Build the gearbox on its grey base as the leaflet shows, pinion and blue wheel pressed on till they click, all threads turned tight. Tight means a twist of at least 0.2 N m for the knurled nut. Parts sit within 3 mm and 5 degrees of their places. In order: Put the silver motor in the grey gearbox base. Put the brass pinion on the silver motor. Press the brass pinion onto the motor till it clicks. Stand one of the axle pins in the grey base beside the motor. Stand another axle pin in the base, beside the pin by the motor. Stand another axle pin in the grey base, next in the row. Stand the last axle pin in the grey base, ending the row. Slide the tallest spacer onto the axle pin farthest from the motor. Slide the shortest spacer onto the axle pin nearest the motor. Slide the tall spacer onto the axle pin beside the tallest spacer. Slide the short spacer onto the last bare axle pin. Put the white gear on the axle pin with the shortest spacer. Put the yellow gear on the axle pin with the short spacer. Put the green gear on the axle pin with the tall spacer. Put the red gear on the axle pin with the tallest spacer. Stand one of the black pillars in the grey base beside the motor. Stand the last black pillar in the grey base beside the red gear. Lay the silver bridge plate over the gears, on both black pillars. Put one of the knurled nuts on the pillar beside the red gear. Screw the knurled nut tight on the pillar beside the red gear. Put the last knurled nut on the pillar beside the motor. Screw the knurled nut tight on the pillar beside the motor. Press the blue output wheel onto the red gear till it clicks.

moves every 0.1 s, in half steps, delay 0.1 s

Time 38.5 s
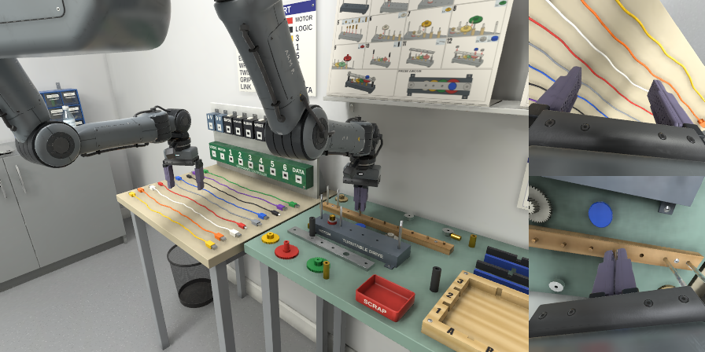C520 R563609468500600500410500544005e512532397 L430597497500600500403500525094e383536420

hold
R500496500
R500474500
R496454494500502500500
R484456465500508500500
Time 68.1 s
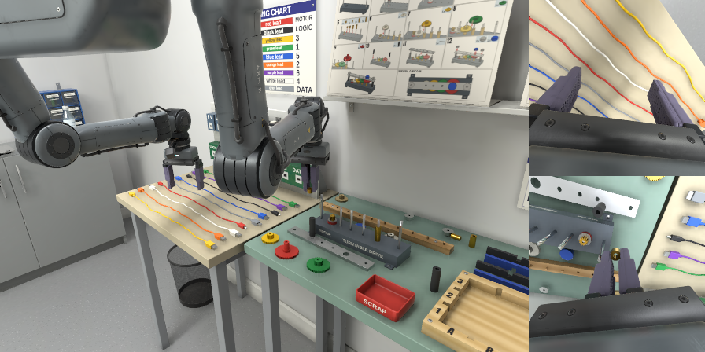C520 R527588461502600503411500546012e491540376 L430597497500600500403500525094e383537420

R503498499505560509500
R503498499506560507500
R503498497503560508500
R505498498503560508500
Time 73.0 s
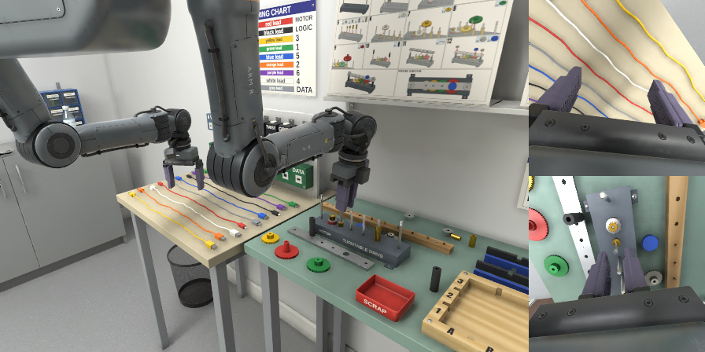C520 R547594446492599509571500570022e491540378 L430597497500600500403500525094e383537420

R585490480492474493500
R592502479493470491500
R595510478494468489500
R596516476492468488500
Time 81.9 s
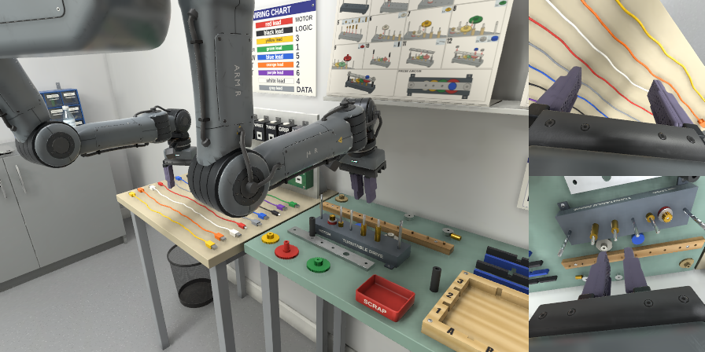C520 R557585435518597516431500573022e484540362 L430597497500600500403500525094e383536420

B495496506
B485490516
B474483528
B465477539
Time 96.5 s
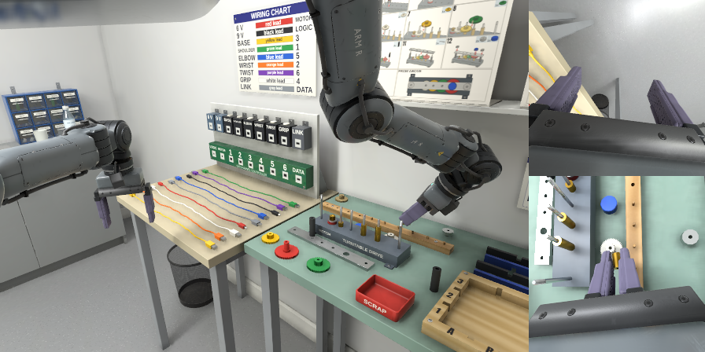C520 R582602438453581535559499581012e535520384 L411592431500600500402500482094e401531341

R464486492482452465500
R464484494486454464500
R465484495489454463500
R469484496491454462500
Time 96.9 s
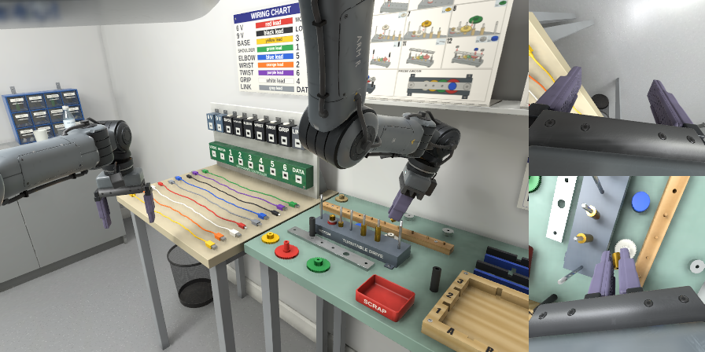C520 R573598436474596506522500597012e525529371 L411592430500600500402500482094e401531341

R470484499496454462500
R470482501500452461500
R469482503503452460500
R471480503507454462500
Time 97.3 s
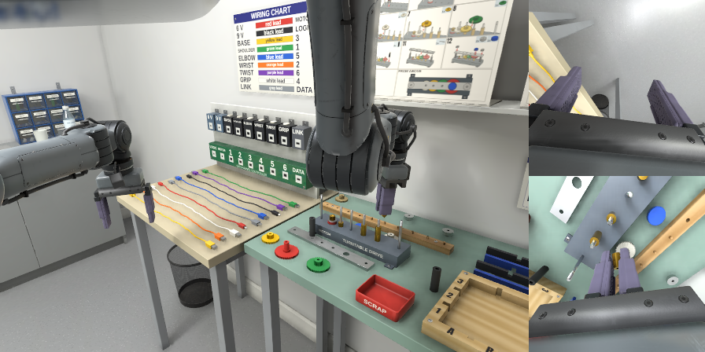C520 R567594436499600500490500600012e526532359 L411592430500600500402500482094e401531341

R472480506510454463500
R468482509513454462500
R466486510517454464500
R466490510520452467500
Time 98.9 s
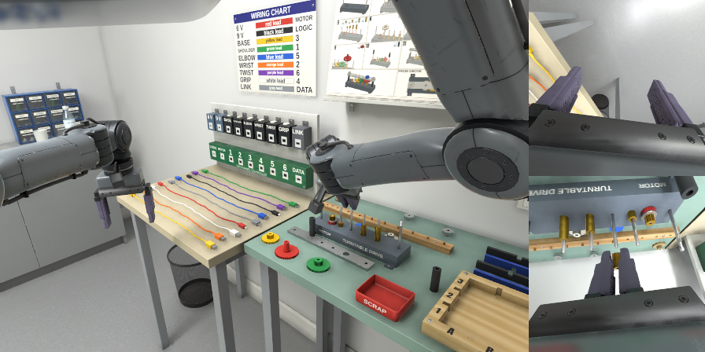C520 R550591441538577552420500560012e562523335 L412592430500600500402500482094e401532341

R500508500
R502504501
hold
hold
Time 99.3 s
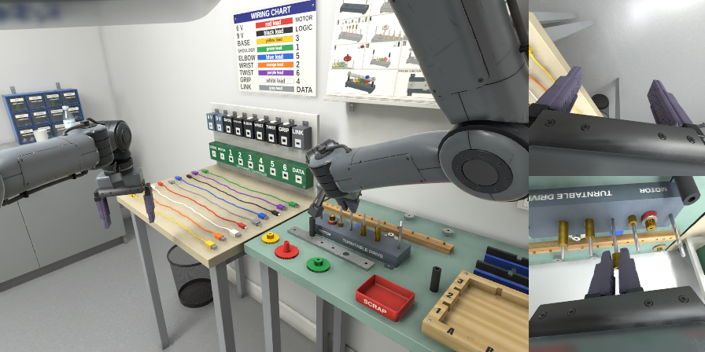C520 R550593441538576552420500560012e561524335 L412592430500600500402500482094e401532341

hold
R498502499
R498504499
R500506500
R502508501
hold
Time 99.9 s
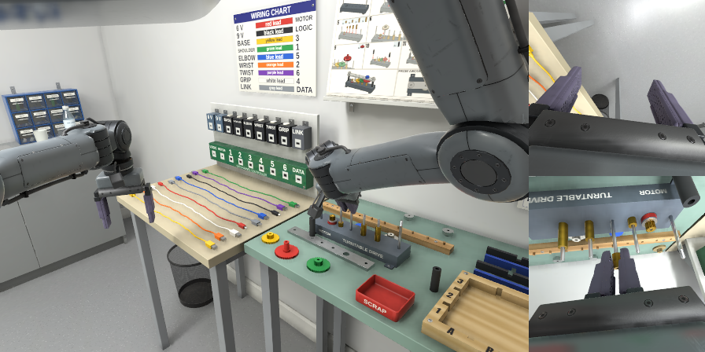C520 R549594441538577552420500560012e561524335 L412592430500600500402500482094e401532341

R500502500
hold
hold
R500524500
R500548500
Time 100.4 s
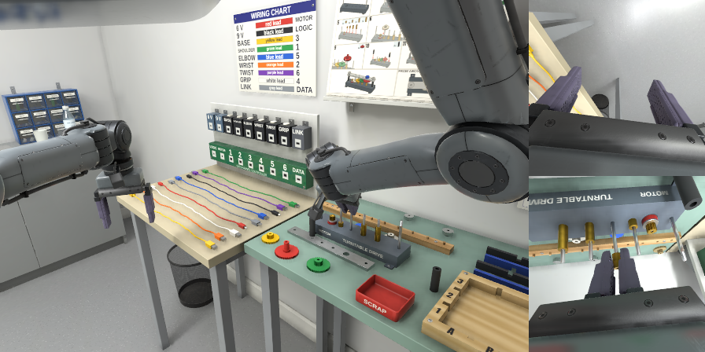C520 R549595441538576552420500560012e560524335 L412592430500600500402500482094e401532341

R498556499
R500550500
R501534498
R501516498500500500510
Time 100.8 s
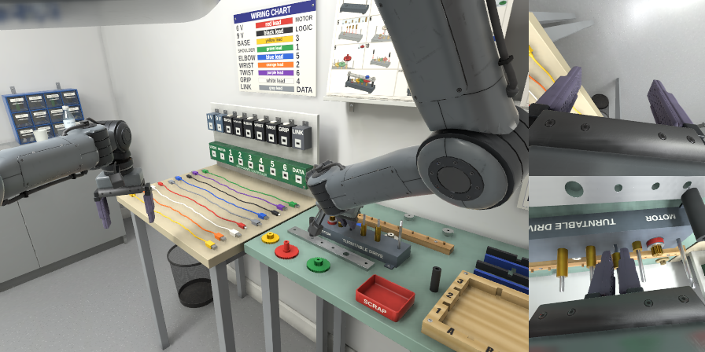C520 R550606441539576552420500560012e555527337 L411592430500600500402500482094e401532341

R500506500
hold
hold
hold
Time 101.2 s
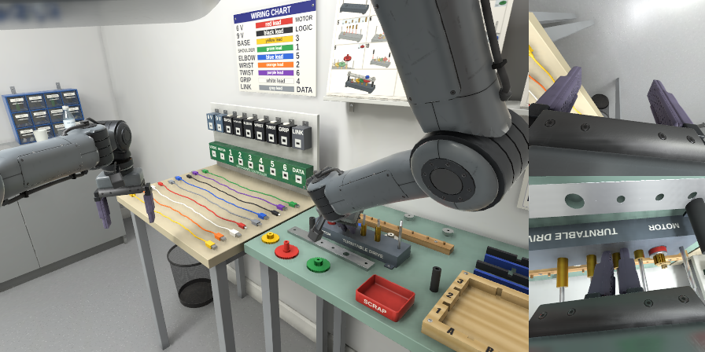C520 R550608441539576552420500560012e554527337 L412592430500600500402500482094e401532341

hold
R500494500
R500464500
R500436500e532482491
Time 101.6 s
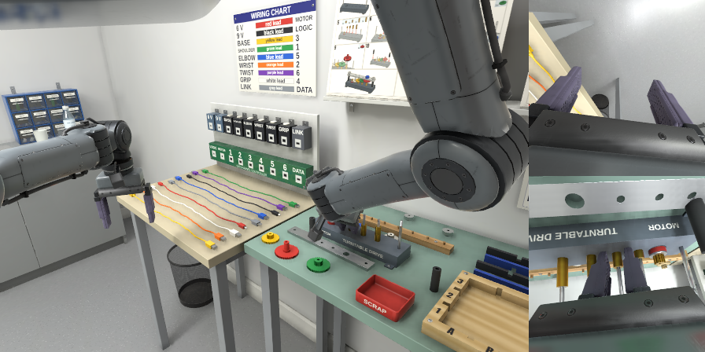C520 R549607441539576552420500560022e555527337 L412592430500600500402500482094e401532341

R502432501
R504444500497500501510
R509460499493504506500
R521472502487508510500
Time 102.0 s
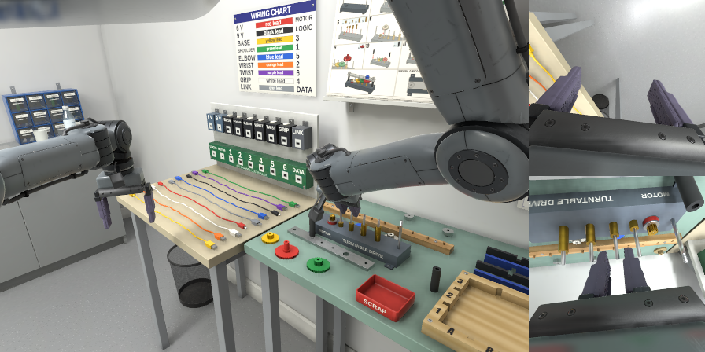C520 R550594441538577551420500560022e560524335 L412592431500600500402500482094e401531341

R538484502478514517500
R554498500471520523500
R560522496470522527500
R558542495468520531500
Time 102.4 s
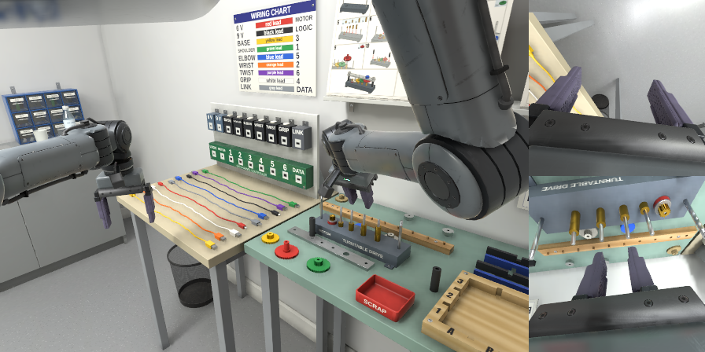C520 R558590441532588535427500568032e550529333 L412592430500600500402500482094e401531341

R555552496470520531500
R555552498472522532500
R550556498475520531500
R541554499479518526500
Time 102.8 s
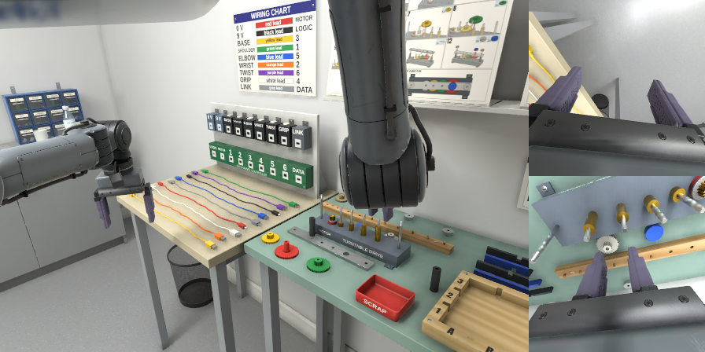C520 R570601440513599510438500579032e534533350 L411592430500600500402500482094e401531341

R524534499487510516500
hold
hold
R501500498
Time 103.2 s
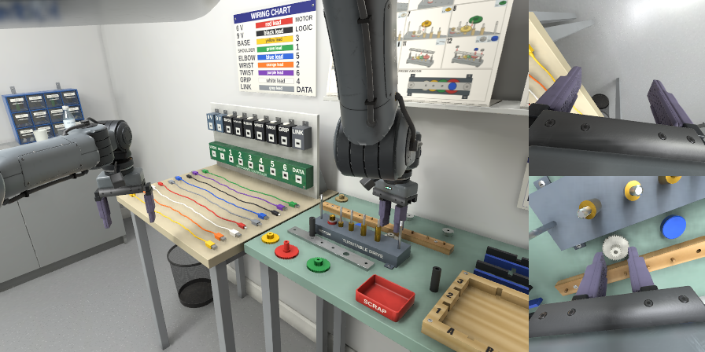C520 R576609440499600500445500583032e536530363 L412592431500600500402500482094e401531341

R502502501
R502512501501502498500
R499524497
R499528497
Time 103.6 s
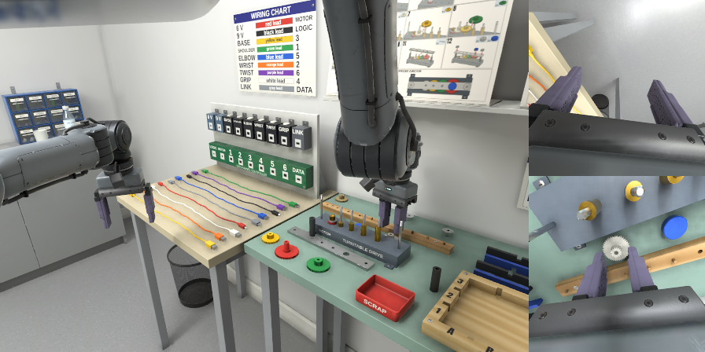C520 R576610440500600500445500584032e536530363 L412592431500600500402500482094e401531341

R501526498
R502518501
R500510500500500500468
hold
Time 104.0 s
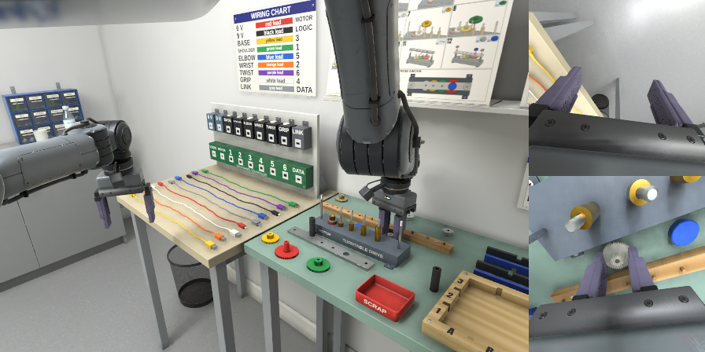C520 R576616439500600500445500584032e537529364 L412592430500600500402500482094e401531341

hold
hold
hold
hold
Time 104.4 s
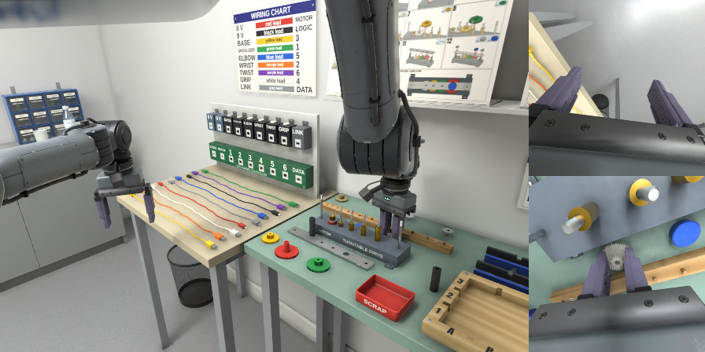C520 R576616439500600500445500584017e537529364 L412592430500600500402500482094e401531341

hold
hold
R500498500
R500490500
R498476499
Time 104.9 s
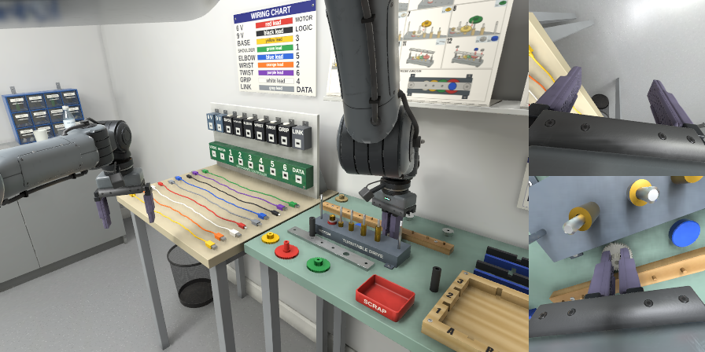C520 R576615439500600500445500584012e537529364 L412592430500600500402500482094e401531341

R493454501500506500500
R485438505500514500500
R468436509500530500500
R452444513500546500500
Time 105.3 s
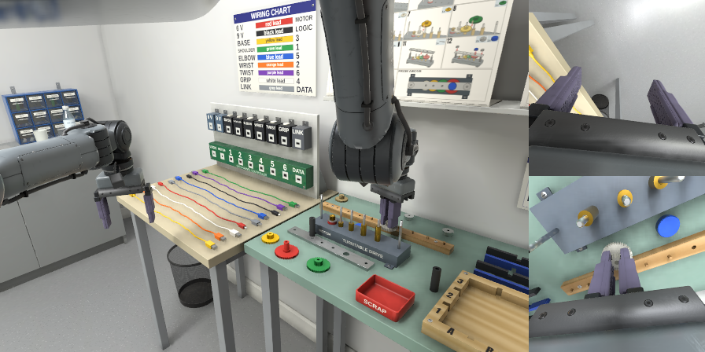C520 R572603440501600500456500590012e532531360 L412592430500600500402500482094e401531341

R442450516499554502500
R442452516499556502500
R445458515500554500500
R445468515498554499500
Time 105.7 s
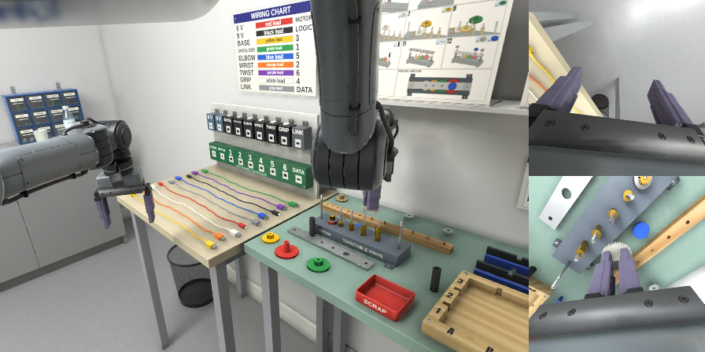C520 R560592444500600501496499600012e527532359 L412592431500600500402500482094e401531341

R443478514500554500500
R447488515500552500500
R450500512500548500500
R459508512500540500500
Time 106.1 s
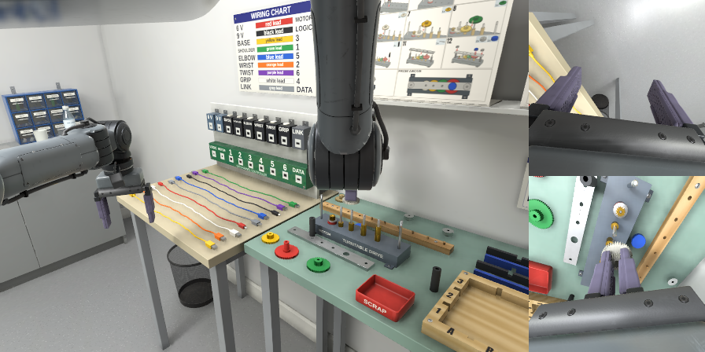C520 R548589447501600500536500593012e525532360 L412592430500600500402500482094e401531341

R476506507500522500500
R493502501500508500500
hold
hold
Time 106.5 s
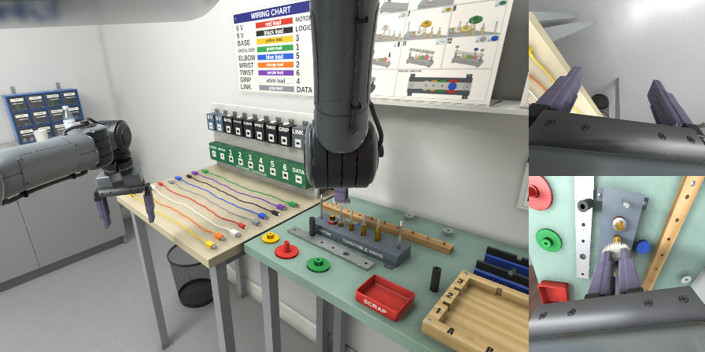C520 R545590448501600500546500589012e524532361 L412592430500600500402500482094e401531341

R499510502
R499516504
R499514502
R499510502
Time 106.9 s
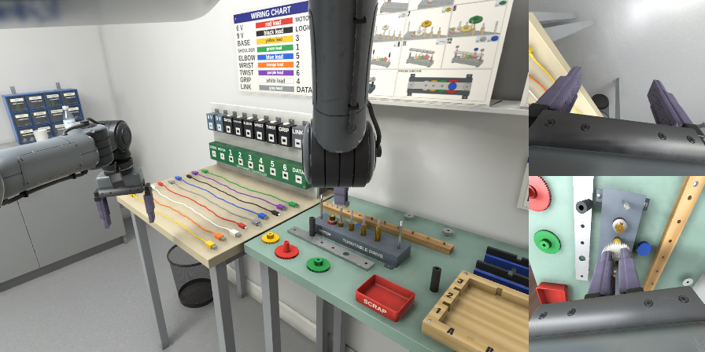C520 R545592448500600500545500589012e523532361 L412592430500600500402500482094e401531341

R500510500
R500508500
hold
R500502500
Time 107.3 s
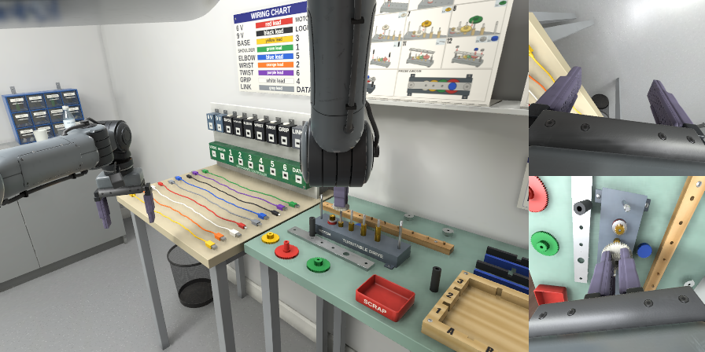C520 R545594448500600500545500589012e523532362 L412592430500600500402500482094e401531341

hold
hold
R500518500
R500536500
R501544498
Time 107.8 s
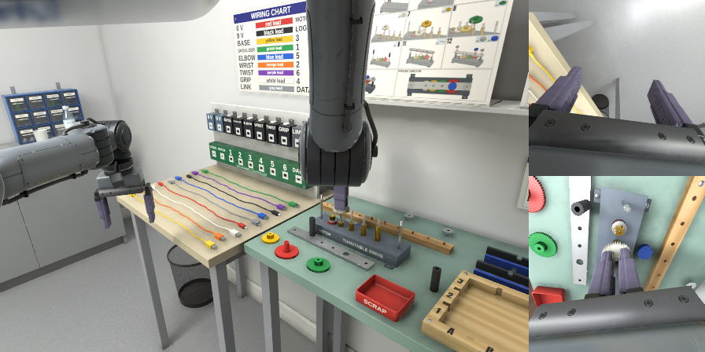C520 R545598448500600500545500589012e522531363 L412592430500600500402500482094e401531341

R501542498
R500528500
R500512500500500500510
R502504501
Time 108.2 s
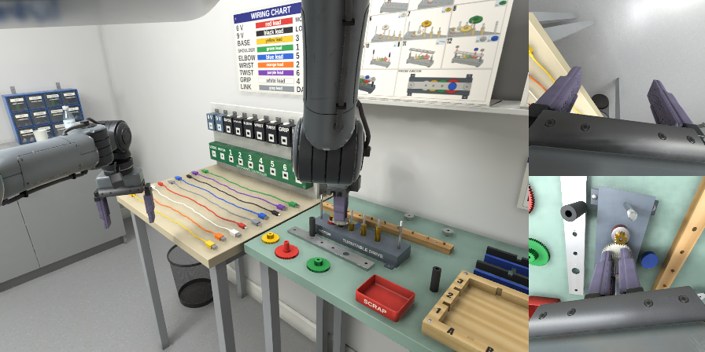C520 R545605448500600500545500589012e520531364 L412592430500600500402500482094e401531341

hold
R500500500
hold
hold
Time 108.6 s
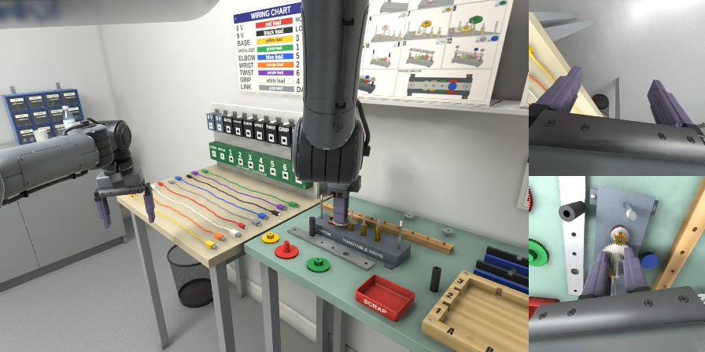C520 R545605448500600500545500589022e520531364 L412592430500600500402500482094e401531341

R500494500
R500458500
R494424500500500500512
R459442501
R419482498
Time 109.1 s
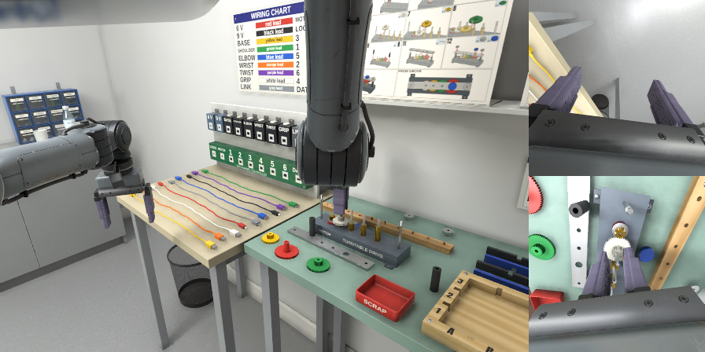C520 R544596448500600500545500589022e522532362 L412592430500600500402500482094e401531341

R403512496
R407524495
R413530498
R412530499e471500497
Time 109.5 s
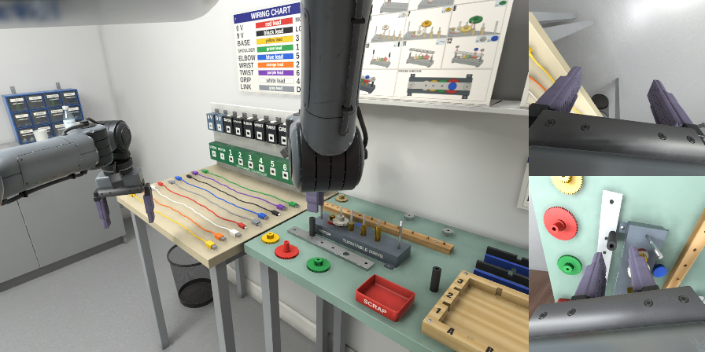C520 R526596448500600500545500589034e518532360 L411592430500600500402500482094e401531341

R410532499
R413534496
R421538499
R434538499502498501500
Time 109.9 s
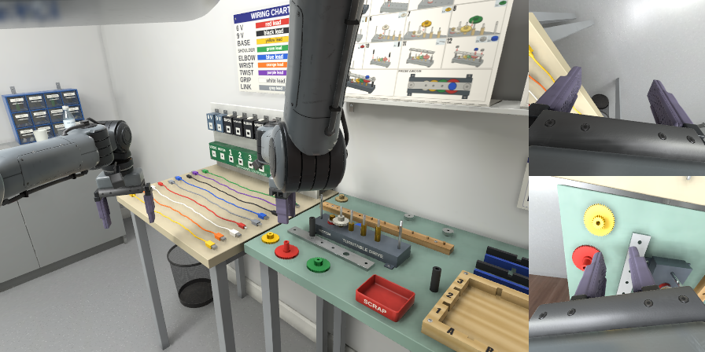C520 R506604447501600500545500589034e511532360 L412592430500600500402500482094e401531341

R462524498
hold
hold
hold
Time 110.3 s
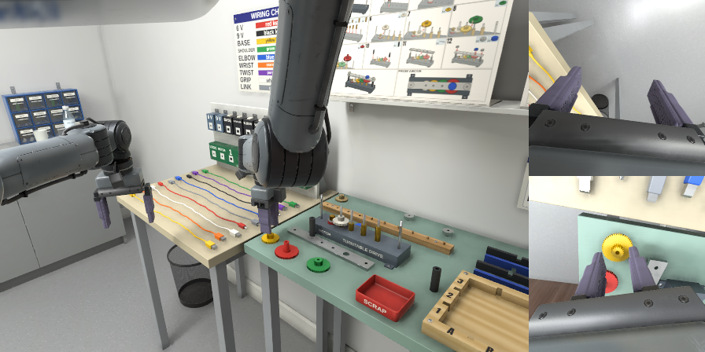C520 R497609447500600500545500589034e506531362 L412592430500600500402500482094e401531341

R497514501
R497526501
R500528500
R500526500
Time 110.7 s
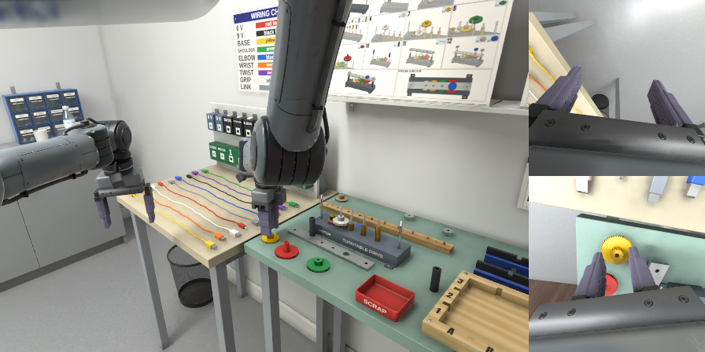C520 R497612447500600500545500589034e505530363 L412592430500600500402500482094e401531341

R502518501
R502508501
R500502500
hold
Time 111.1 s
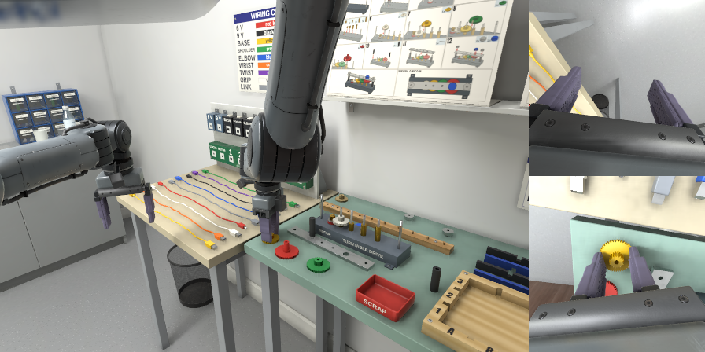C520 R497616447500600500545500589034e504530364 L412592430500600500402500482094e401531341

R500500500499500502466
hold
hold
hold
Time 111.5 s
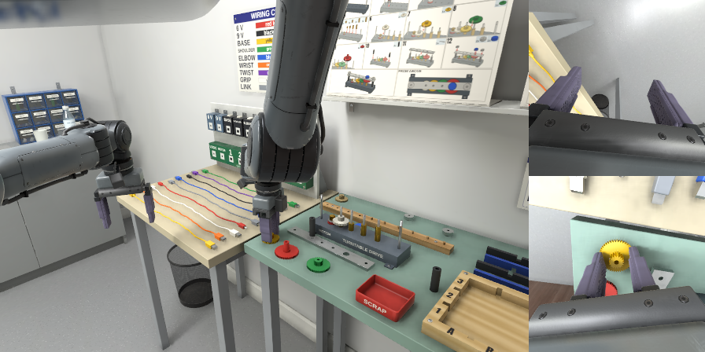C520 R497616447499600500545500589034e504530364 L412592430500600500402500482094e401531341

hold
hold
hold
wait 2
R500490500
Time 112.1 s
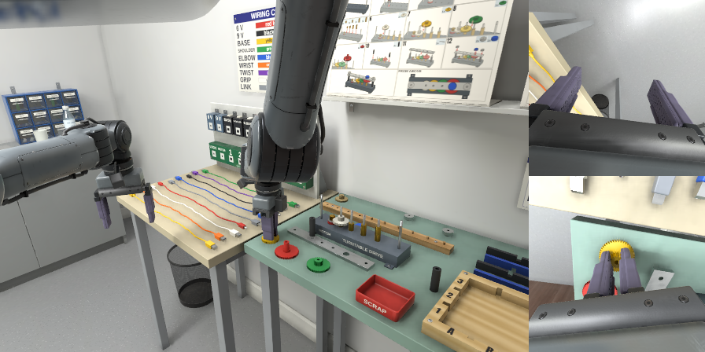C520 R497616447499600500545500589014e504530364 L412592430500600500402500482094e401531341

R504476500
R529456498
R555440496
R569440493
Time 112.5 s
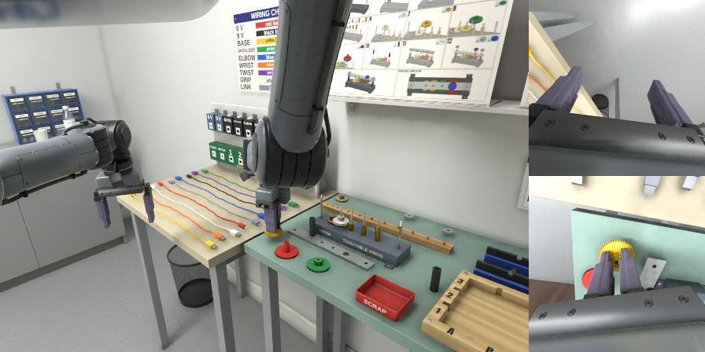C520 R501609447499600500545500589014e506531362 L411592430500600500402500482094e401531341

R569448493
R571454494
R576460494
R585466493
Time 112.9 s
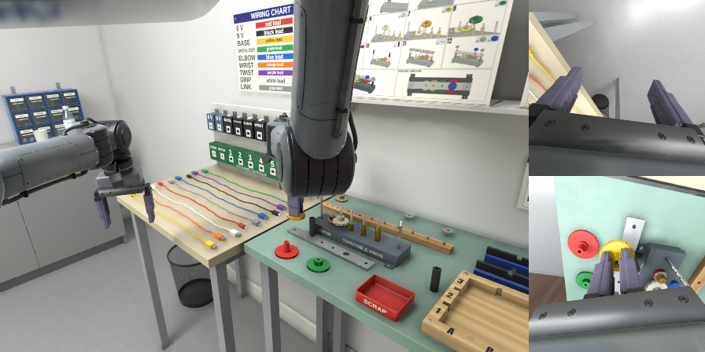C520 R517597445499600500545500589014e515533357 L411592430500600500402500482094e401531341

R587472492
R589474492
R589476492
R591486493
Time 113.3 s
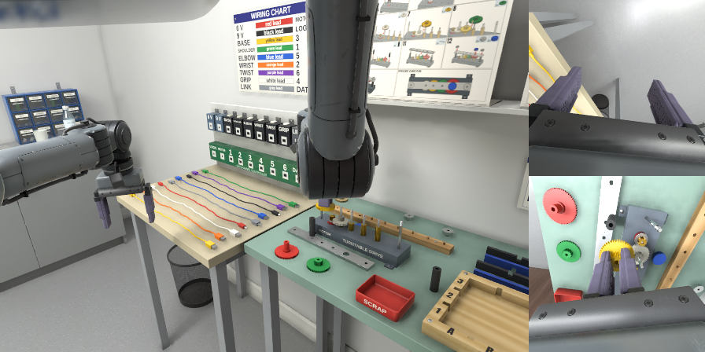C520 R536591443499600500545500590014e521533356 L412592430500600500402500482094e401531341

R585498493
R549502496
R516502498
hold
